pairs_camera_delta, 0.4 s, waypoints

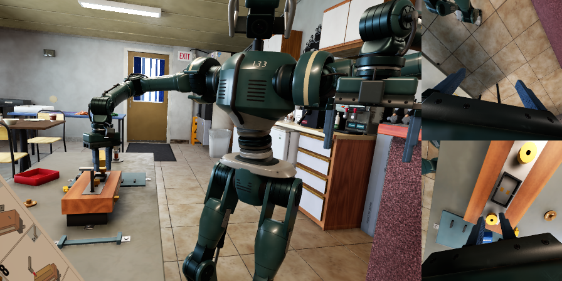R -376 91 879, -6 98 17, -61 9 -78, 32. L 272 13 447, -6 98 17, 79 16 -60, 110. Base. Camera 373, 7 -98 -17

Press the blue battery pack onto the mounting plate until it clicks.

R: position x=-10 y=-25 z=+17 rotation rx=-0.3 ry=+3.5 rz=+0.6 grip=+40 | base forward=+0 left=+0 turn_left=+0.0
